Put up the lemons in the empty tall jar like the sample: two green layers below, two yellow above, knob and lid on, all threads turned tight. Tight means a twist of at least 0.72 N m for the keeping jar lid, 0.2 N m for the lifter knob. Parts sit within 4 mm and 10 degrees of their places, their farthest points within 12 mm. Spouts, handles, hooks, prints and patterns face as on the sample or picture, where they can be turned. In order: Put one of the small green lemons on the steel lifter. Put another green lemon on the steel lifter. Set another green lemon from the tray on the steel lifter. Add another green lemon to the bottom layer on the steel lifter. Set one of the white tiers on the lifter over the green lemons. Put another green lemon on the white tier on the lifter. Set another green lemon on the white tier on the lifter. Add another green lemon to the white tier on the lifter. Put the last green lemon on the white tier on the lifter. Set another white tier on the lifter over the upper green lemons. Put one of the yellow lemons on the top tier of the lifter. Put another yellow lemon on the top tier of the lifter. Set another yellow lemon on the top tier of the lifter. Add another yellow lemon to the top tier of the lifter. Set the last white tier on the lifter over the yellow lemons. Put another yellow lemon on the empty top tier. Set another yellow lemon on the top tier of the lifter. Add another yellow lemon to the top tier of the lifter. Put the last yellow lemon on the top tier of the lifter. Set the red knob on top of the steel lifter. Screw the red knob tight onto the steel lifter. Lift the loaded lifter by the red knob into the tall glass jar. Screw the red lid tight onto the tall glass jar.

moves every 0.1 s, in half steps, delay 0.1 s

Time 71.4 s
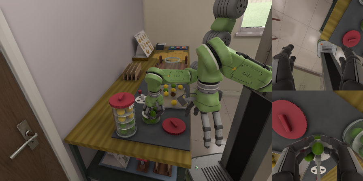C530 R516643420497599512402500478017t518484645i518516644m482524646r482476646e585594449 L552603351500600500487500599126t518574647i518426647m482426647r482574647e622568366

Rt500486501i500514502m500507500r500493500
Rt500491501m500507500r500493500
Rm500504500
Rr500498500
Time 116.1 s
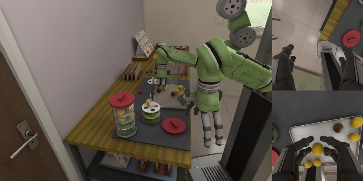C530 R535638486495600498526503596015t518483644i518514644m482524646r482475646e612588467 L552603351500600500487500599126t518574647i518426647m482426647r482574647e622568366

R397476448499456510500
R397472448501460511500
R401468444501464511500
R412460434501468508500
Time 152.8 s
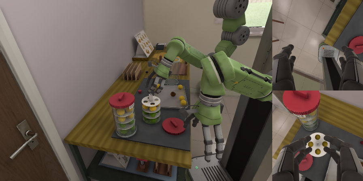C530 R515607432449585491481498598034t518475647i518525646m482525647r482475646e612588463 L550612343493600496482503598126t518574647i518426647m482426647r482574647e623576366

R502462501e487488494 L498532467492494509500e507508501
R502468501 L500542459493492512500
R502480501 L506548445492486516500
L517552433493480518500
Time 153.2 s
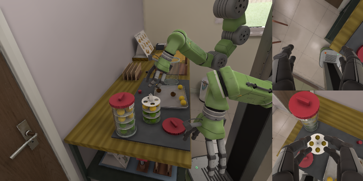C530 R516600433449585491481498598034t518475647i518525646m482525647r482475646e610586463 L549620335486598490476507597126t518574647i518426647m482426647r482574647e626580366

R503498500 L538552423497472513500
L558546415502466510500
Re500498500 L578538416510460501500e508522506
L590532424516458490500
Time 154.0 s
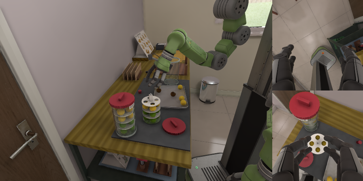C530 R516600433449585491481498598034t518475647i518525646m482525647r482475646e609585463 L576639303495600497430498571126t518574647i518426647m482426647r482574647e628588365

L519514487504492493500
L508502496
L503498503
hold
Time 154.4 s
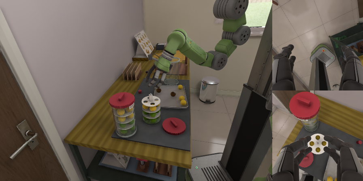C530 R516600432449586492481498598034t518475647i518525646m482525647r482475646e610585463 L580642300499600501426499567126t518574647i518426647m482426647r482574647e626588362

hold
hold
hold
hold
L503498503
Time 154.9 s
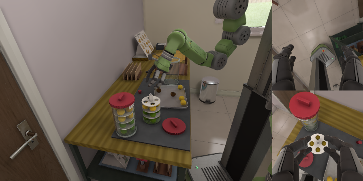C530 R516600432449586492481498598034t518475647i518525646m482525647r482475646e610585463 L580642301500600500426500567126t518574647i518426647m482426647r482574647e626588362

hold
hold
hold
B500500497
B500500488
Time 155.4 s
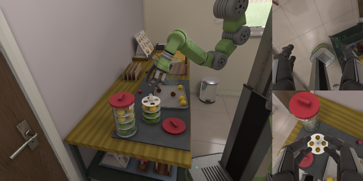C530 R516600432449586492481498598034t518475647i518525646m482525647r482475646e610585463 L580642301500600500426500567126t518574647i518426647m482426647r482574647e626588362

B500500475
B499500462
B499499451
B499499441
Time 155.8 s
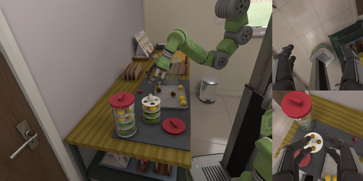C530 R517600441448586495488498599034t518475647i518525646m482525647r482475646e613585465 L572642305500600500431499572126t518574647i518426647m482426647r482574647e622588363

B499500434
B499500429
B499499426
B499499426
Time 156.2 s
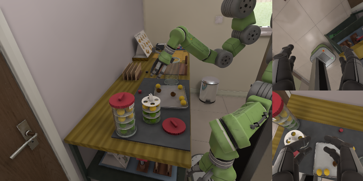C530 R524600466448586505508498600034t518475647i518525646m482525647r482475646e623585470 L551642322500600500446500584126t518574647i518426647m482426647r482574647e612588369

B499500428
B499500433
B499499440
B499499450
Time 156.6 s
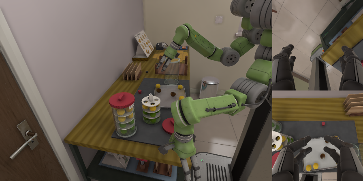C530 R538600492451586516529498596034t518475647i518525646m482525647r482475646e635585474 L533642345500600500466500594126t518574647i518426647m482426647r482574647e602588377

B499500460
B499500472
B500500485
hold
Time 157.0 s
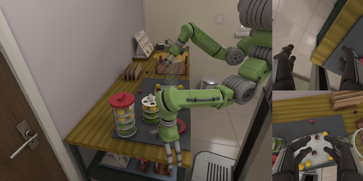C530 R548600505453585522541498591034t518475647i518525646m482525647r482475646e642585475 L525642360500600500478500598126t518574647i518426647m482426647r482574647e598588383

hold
hold
hold
hold
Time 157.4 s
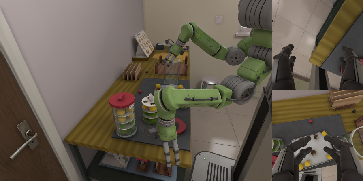C530 R549600505454586523542498591034t518475647i518525646m482525647r482475646e643585475 L524642361500600500479500598126t518574647i518426647m482426647r482574647e597588383

R509514492495502496500t500497500i500503500m500503500r500497500
R517532480492504491500t500494500i500506500m500506500r500493500
R524552465490506484500t500494500r500494500
R531570456487508478500
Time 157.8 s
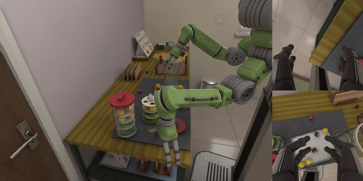C530 R551605502458589520544500590041t518471647i518528647m482528647r482472646e643585475 L524642361500600500479500598126t518574647i518426647m482426647r482574647e597588383

R535580449482510475500
R538584445481512473500
R539584444482512472500
R539582444483512470500
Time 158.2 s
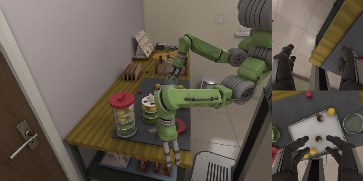C530 R559623490478597511551502586046t518469647i518531646m482531647r482469646e645587474 L524642361500600500479500598126t518574647i518426647m482426647r482574647e597588383

R536580447483510473500
R530574455485510477500
R520558470490506484500
R513542485495504491500
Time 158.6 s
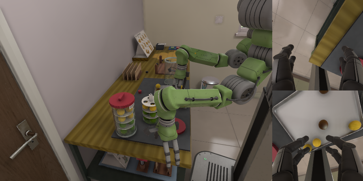C530 R566640479498600502558500581046t518469647i518531646m482531647r482469646e644589473 L524642361500600500479500598126t518574647i518426647m482426647r482574647e597588384

R507520495
hold
hold
hold
R502518501
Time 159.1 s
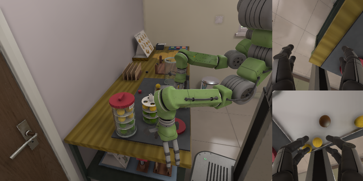C530 R567644478500600500559500581046t518469647i518531646m482531647r482469646e644590473 L524642361500600500479500598126t518574647i518426647m482426647r482574647e597588384

R502538501
R502544501499500502500
R502540501
R502522501
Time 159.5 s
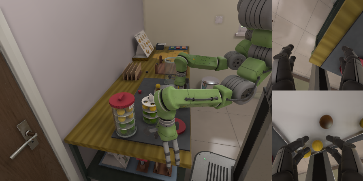C530 R567651478500600500559500581046t518469647i518531646m482531647r482469646e644592473 L524642361500600500479500598126t518574647i518426647m482426647r482574647e597588383

R503506500
R503500500
hold
Rt500503500i500497500m500497500r500503500
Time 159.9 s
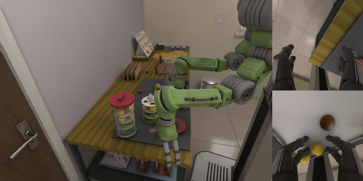C530 R567654478500600500559500581046t518469647i518531646m482531647r482469646e644593473 L524642361500600500479499598126t518574647i518426647m482426647r482574647e597588384

R502500501t500508500i500492500m500495500r500508500
R502502501t500510500i500490500m500495500r500510500
Rt500505500i500495500m500495500r500505500
Rt500504500i500496500m500498500r500499500
